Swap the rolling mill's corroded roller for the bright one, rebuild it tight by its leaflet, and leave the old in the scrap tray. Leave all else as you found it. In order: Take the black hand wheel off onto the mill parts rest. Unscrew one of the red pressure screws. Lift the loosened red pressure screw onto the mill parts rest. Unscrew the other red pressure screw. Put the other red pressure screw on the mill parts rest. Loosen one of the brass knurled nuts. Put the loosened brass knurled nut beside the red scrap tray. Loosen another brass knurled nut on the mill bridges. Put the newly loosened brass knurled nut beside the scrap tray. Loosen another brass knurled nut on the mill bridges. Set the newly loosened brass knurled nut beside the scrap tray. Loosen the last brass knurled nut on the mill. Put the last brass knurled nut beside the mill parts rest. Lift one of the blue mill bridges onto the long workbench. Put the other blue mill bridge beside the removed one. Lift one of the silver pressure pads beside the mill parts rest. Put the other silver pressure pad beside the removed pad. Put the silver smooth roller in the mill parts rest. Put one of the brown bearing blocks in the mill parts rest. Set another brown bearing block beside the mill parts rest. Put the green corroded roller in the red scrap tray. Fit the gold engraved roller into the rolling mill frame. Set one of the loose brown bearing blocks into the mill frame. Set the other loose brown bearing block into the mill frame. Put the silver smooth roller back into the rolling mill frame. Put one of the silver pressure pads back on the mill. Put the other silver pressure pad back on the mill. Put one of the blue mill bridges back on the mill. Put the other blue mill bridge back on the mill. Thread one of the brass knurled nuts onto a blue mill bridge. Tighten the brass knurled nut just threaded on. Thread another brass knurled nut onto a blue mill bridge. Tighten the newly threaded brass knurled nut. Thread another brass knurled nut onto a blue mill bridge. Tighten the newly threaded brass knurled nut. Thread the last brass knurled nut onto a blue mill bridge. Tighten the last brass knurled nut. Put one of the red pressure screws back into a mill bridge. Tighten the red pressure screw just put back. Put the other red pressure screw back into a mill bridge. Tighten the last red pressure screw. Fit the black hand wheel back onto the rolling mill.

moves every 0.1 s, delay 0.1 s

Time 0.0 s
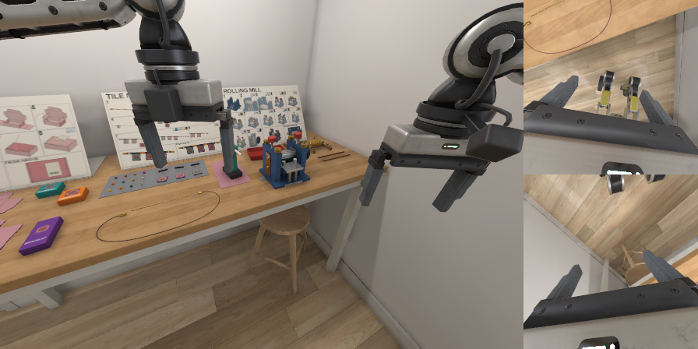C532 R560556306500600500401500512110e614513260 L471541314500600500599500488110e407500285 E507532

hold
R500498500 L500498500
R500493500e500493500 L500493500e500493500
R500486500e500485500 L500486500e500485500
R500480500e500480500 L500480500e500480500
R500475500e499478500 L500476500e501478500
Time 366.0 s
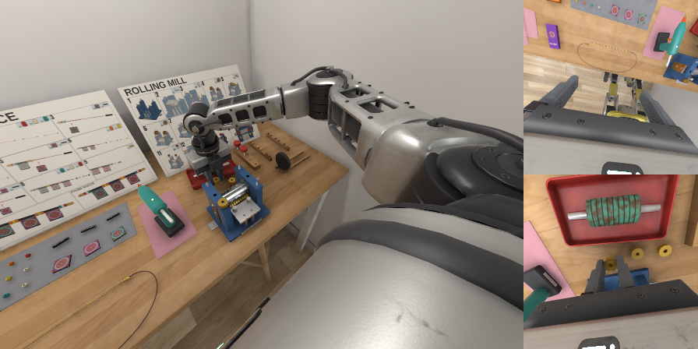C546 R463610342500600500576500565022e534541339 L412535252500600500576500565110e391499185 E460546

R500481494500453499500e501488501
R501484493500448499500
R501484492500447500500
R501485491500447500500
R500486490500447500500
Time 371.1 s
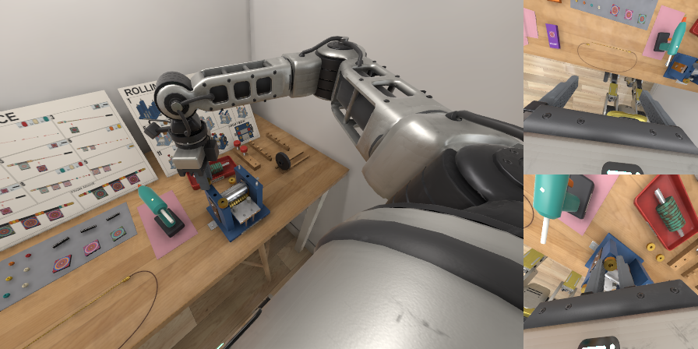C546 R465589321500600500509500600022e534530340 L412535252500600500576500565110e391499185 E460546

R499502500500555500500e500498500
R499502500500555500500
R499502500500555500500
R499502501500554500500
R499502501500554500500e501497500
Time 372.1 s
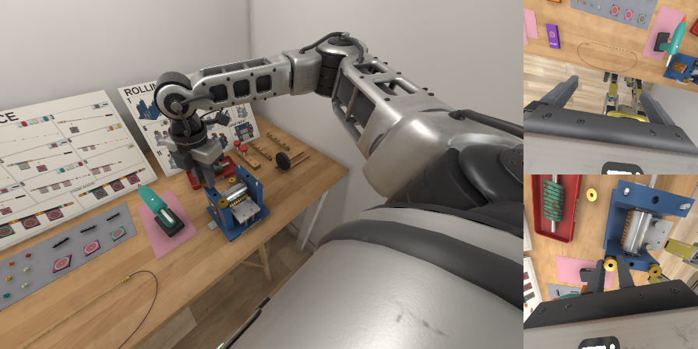C546 R465589321500600500585500447022e534529339 L412535252500600500576500565110e391498185 E460546

R500502501500532500500e501497500
R500502500500512500500
R500502500500503500500
hold
hold
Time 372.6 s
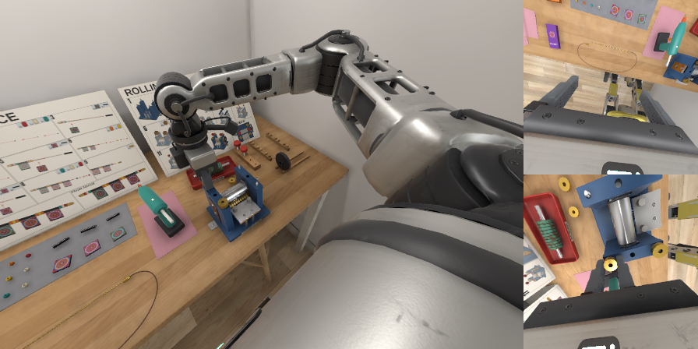C546 R465589321500600500559500419022e534528339 L412535252500600500576500565110e391498185 E460546

R500502500500478500514
R501502500500455500500
R501501500500446500500
R500500500500446500500
R500500500500446500500
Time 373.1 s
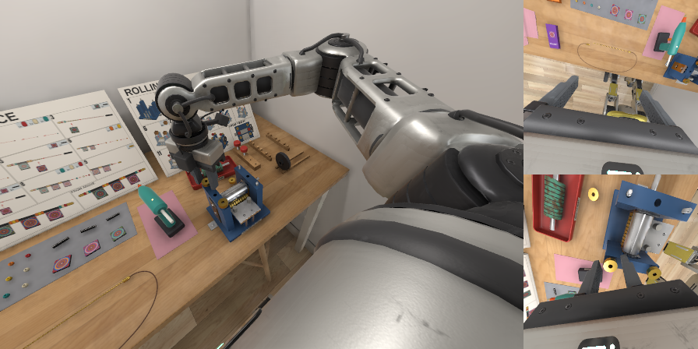C546 R465590321500600500595500470036e534529339 L412535252500600500576500565110e391499185 E460546

R500500500500446500500e501498500
R500500500500446500500
R500500500500446500500
R500500500500446500500
R500500500500446501500
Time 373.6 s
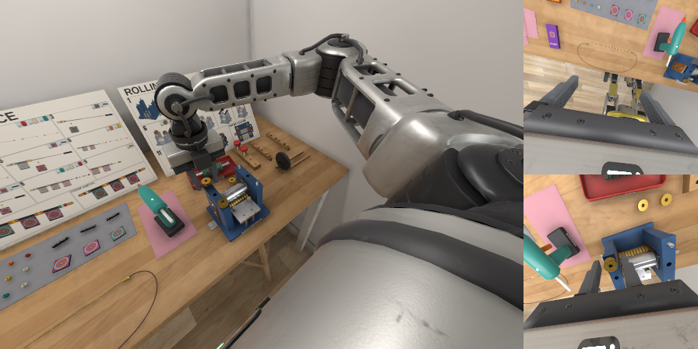C546 R465589321501600500576500565036e534529339 L412534252500600500576500565110e391498185 E460546

R500500500500446500500
R500500500500446500500e500499500
R499500500500446500500
R500500500500446500500
R500500500500446500500
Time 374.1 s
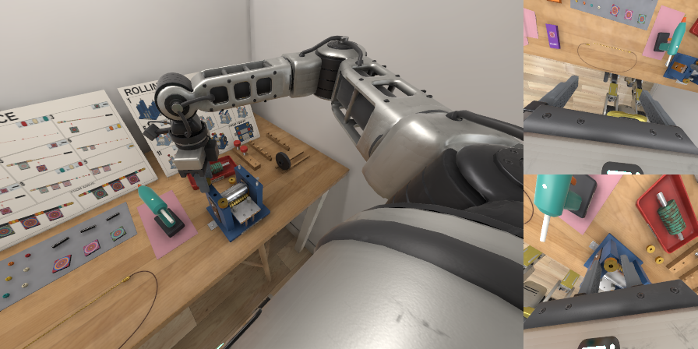C546 R465589321500600500485500599036e534530339 L412535252500600500576500565110e391498185 E460546

R500500501500447500500
R500500500500447500500e500500500
R500500500500446500500
R500500500500446500500
R500500500500446500500
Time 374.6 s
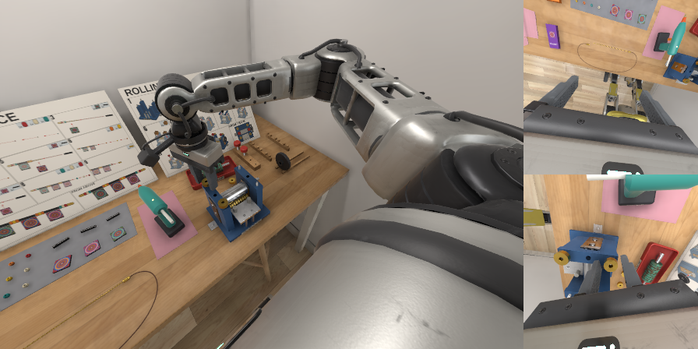C546 R465590321500600500408500539036e534531340 L412535252500600500576500565110e391499185 E460546

R500500500500446500500e501498500
R500500500500446500500
R500500500500446500500
R500500500500446500500
R500500500500446500500
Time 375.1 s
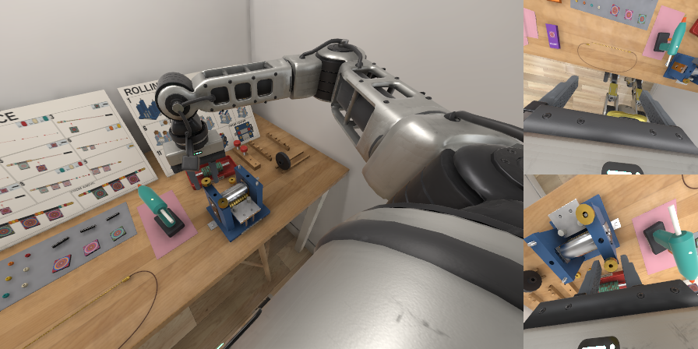C546 R465589321500600500418500443036e535531340 L412535252500600500576500565110e391498185 E460546

R500500500500446500500
R500500500500446500500e500499500
R500500500501450500500
R500500500501469500500
R500501500500488500500
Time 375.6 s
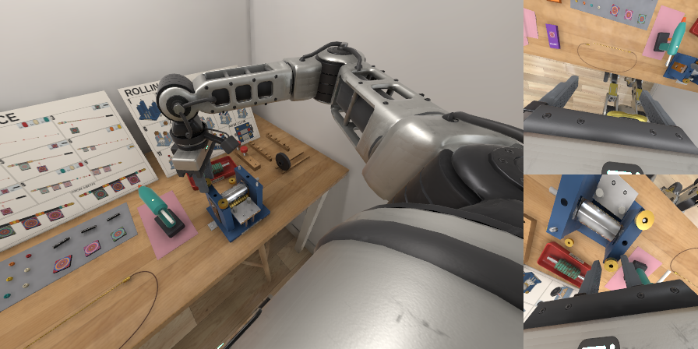C546 R465590321500600500499500400036e535532340 L412535252500600500576500565110e391499185 E460546

R500500500
hold
R500500500500505500464
R500500500500523500500
R500500500500543500500
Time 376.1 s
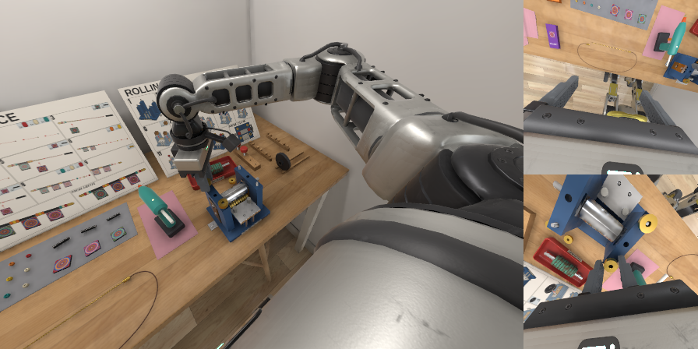C546 R465590321500600500497500400022e535532340 L412535252500600500576500565110e391499185 E460546

R500500500500552500500e500498500
R500500500500554500500
R500500500500554500500
R500500500499554500500
R500500500499554500500e501497500
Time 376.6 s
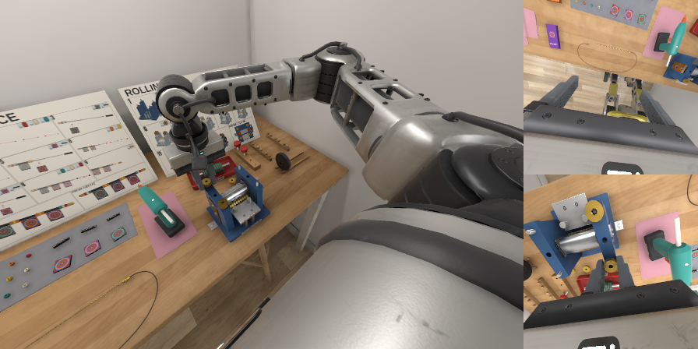C546 R465590321500600500416500446022e535532340 L412535252500600500576500565110e391499185 E460546

R500500500500554500500
R500500500500554500500
R500500500500554500500
R500500500500554500500
R500500500500554500500e501496500
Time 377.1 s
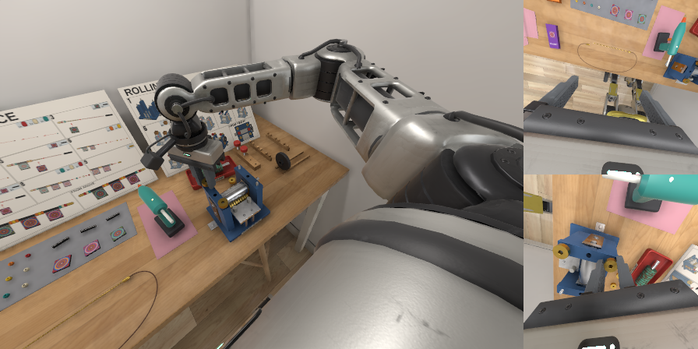C546 R465590321500600500410500543022e534531339 L412535252500600500576500565110e391498185 E460546

R501500500500554500500
R501500500500554500500
R501500500500554500500
R501500500500554500500
R501500500500554500500
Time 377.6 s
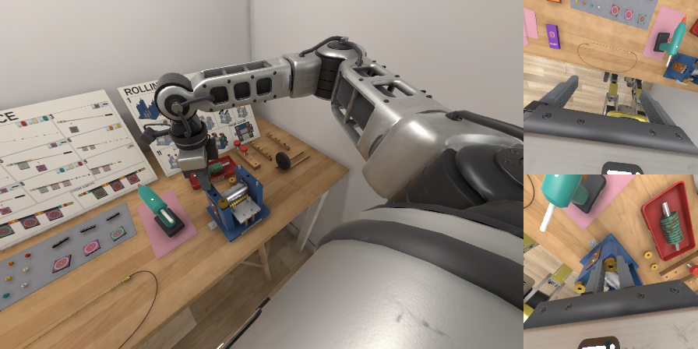C546 R465589321500600500490500599022e534530339 L412534252500600500576500565110e391498185 E460546

R501500500500554500500e501497500
R501500500500554500500
R501500500500554500500
R501500500500554500500
R501500500500554500500
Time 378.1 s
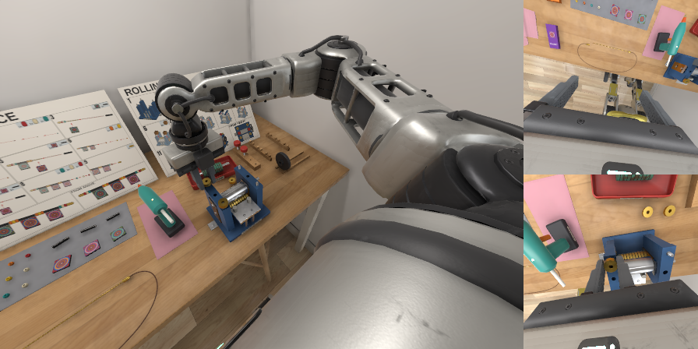C546 R465590321500600500579500561022e534530339 L412535252500600500576500565110e391498185 E460546

R501500500500554500500e501498500
R500500500500554500500
R500500500500554500500
R500500500500554500500
R500500500500554500500e501497500
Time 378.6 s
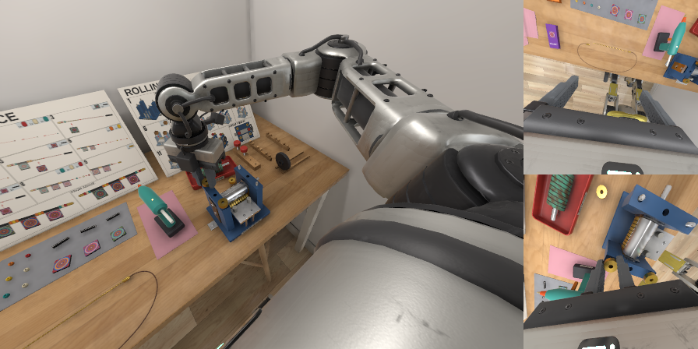C546 R465590321500600500594500465022e534529339 L412535252500600500576500565110e391499185 E460546

R500500500500550500500
R500500500500532500500
hold
hold
hold
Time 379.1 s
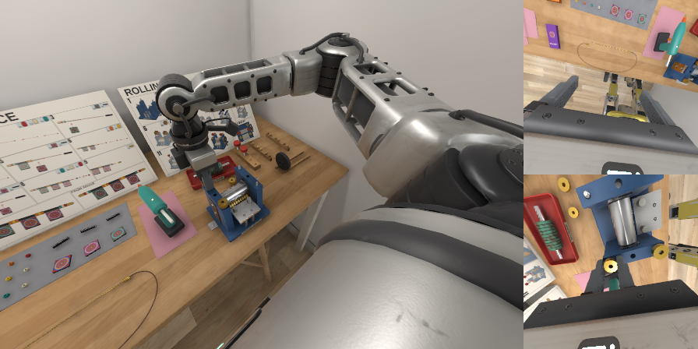C546 R465590321500600500559500419022e534529339 L412535252500600500576500565110e391499185 E460546

R500500500500478500514
R500500500500455500500
R500500500500446500500e500499500
R500500500500446500500
R500500500500446500500
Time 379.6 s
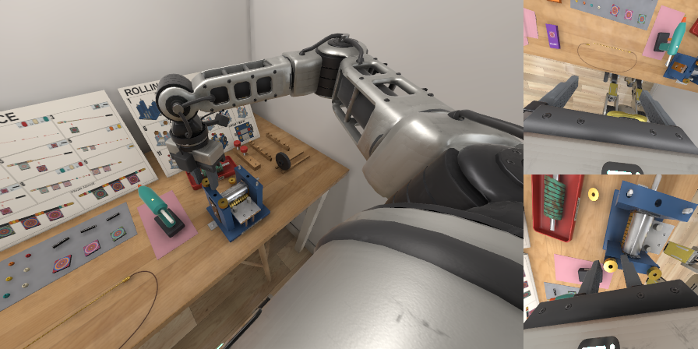C546 R465590321500600500595500470036e534529339 L412535252500600500576500565110e391499185 E460546

R500500500500446500500
R500500500500446500500
R500500500500446501500
R500500500500446501500e502498500
R500500500501446500500
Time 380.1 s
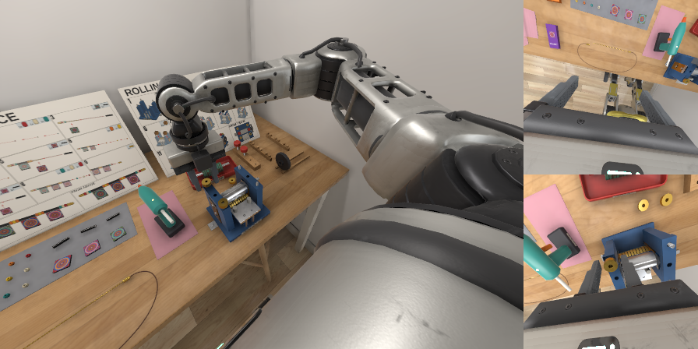C546 R465590321500600499576501565036e535530339 L412535252500600500576500565110e391499185 E460546

R500500500501446500500
R500500500500446500500
R500500500500446500500
R500500500500446500500
R500500500500446500500
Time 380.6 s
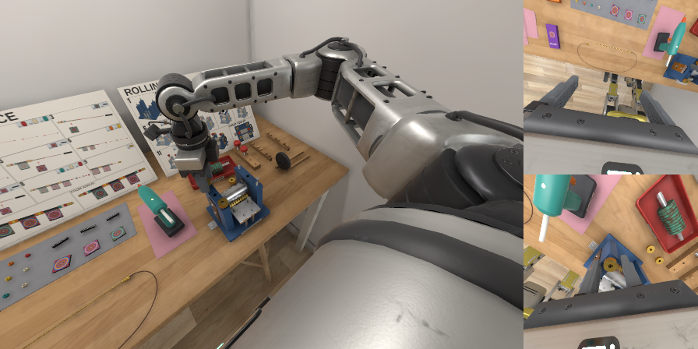C546 R465590321500600500485500599036e535530339 L412535252500600500576500565110e391498185 E460546

R500500500500446500500e500499500
R500500500500446500500
R500500500500446500500
R500500500500446500500
R500500500500446500500
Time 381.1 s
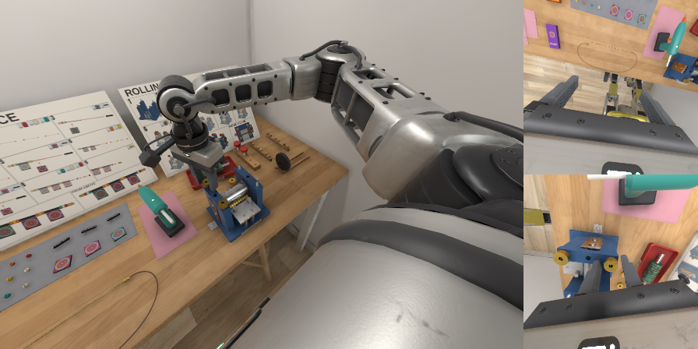C546 R465590321500600500408500539036e535531340 L412535252500600500576500565110e391499185 E460546

R500500500501446500500
R500500500501447500500e500498500
R500500500500447499500
R500500500500446499500
R500500500500446500500
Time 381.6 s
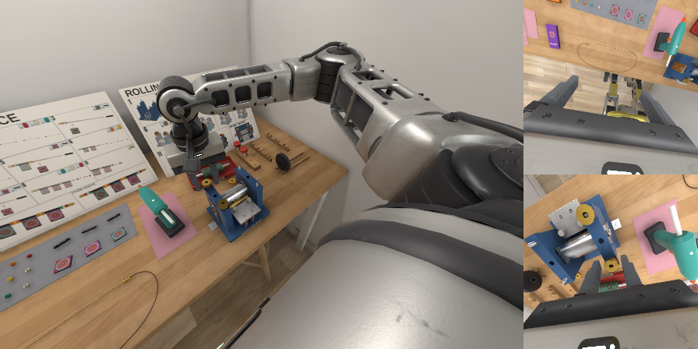C546 R465590321500600500418500443036e535532340 L412535252500600500576500565110e391499185 E460546

R500500500500446500500
R500500500500446500500
R500500500500449500500e501499500
R500500500500468500500
hold
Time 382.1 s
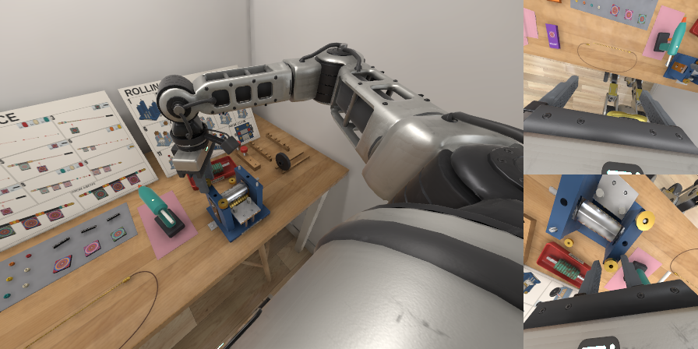C546 R465590321500600500500500400036e535532340 L412535252500600500576500565110e391498185 E460546

hold
hold
R500500500500523500464
R500500500500545500500
R500500500500553500500
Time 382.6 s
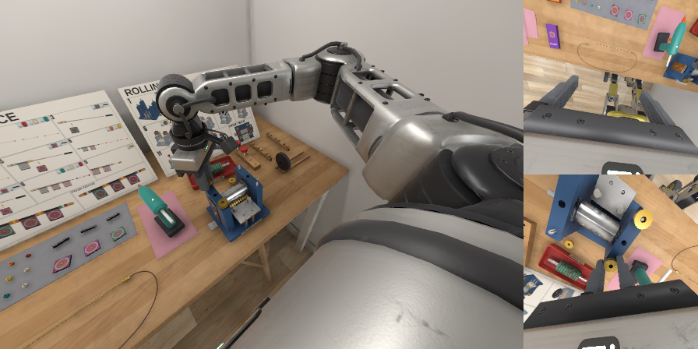C546 R465590321500600500480500402022e535532340 L412535252500600500576500565110e391499185 E460546

R500500500500554500500e500498500
R500500500500554500500
R500500500500554500500
R500500500500554500500e500499500
R500500500500554500500
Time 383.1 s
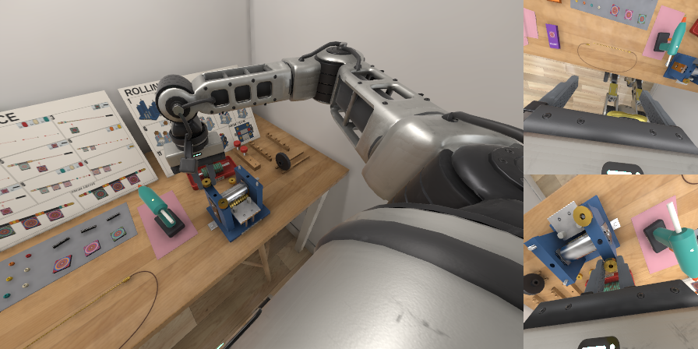C546 R465590321500600500407500464022e535532340 L412535252500600500576500565110e391499185 E460546

R500500500500554500500
R500500500500554500500e501496500
R500500500500554500500
R500500500500554500500
R500500500500554501500
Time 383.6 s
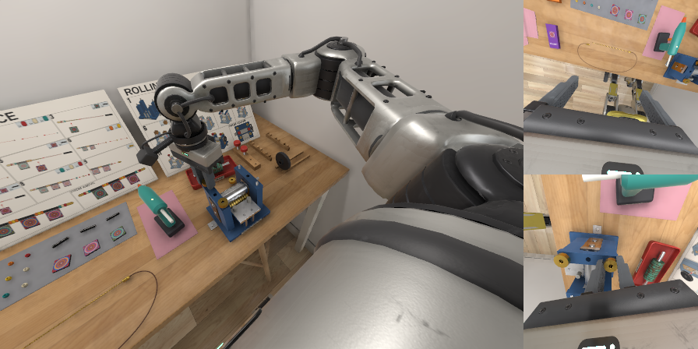C546 R465590321500600500420500561022e534530339 L412534252500600500576500565110e391498185 E460546

R500500500500554501500
R501500500500554500500
R501500500500554500500e501497500
R501500500500554500500
R501500500500554500500
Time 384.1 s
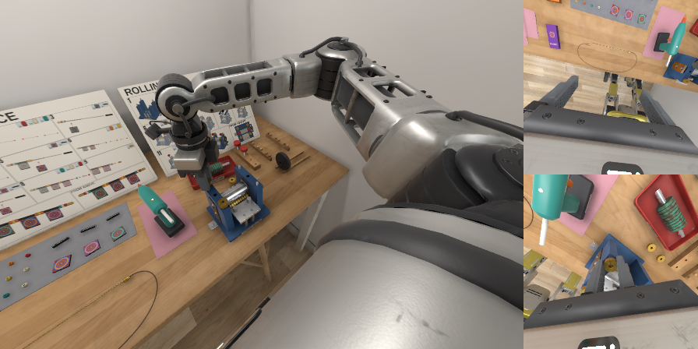C546 R465590321500600500510500600022e535530339 L412535252500600500576500565110e391498185 E460546

R500500500500554500500
R500500500500554500500
R500500500500554500500e501496500
R501500500500554500500
R500500500500554500500
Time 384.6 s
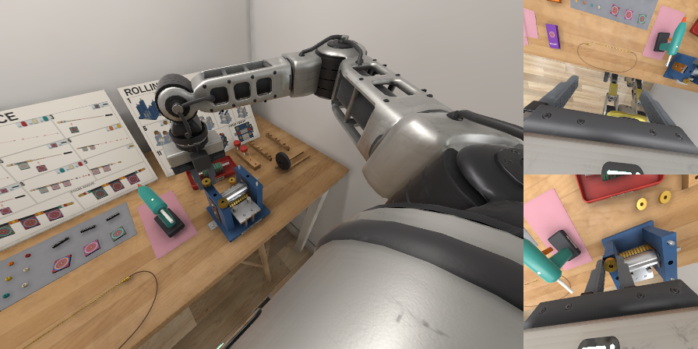C546 R465590321500600500590500544022e534529339 L412535252500600500576500565110e391498185 E460546

R500500500500554500500
R500500500500554500500
R500500500500554500500
R500500500500554500500e501496500
R500500500500551501500
